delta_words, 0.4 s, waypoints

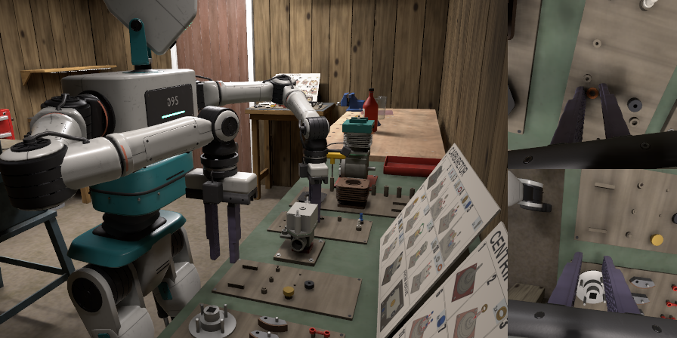R -69 385 732, 0 100 0, 93 0 -36, 30. L 162 468 1106, 0 100 0, 4 0 -100, 22. Base. Camera 480, -1 28 96, 100 3 0

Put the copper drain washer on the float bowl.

R right 0 L left 1 down 1 away 32 tipaway 0 open 1 B500500500
